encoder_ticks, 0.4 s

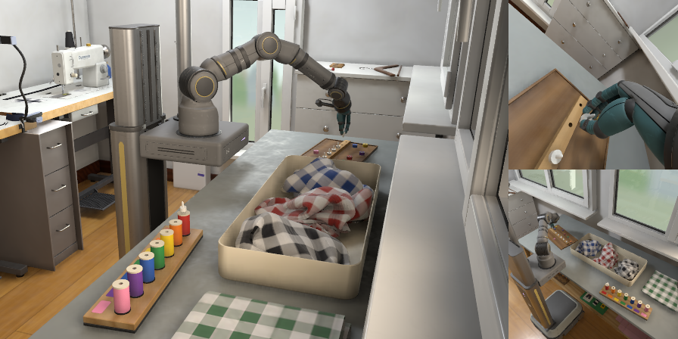R joints -46 58 -13 68 63 36 -82, 478 431 77, 2 5 -100, 23 97 5, 8, tips 13 27 104, 20 48 105, 5 49 105. Torso joints 554. Base. Camera 723 -1545 580, -28 91 -32, 95 30 2
1527,2703,1903,2823,2767,2458,1117,8,13,27,104,20,48,105,5,49,105,554,0,0,2048

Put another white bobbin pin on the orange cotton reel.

1526,2701,1901,2821,2764,2461,1122,0,14,38,101,19,42,104,5,44,102,554,0,0,2048
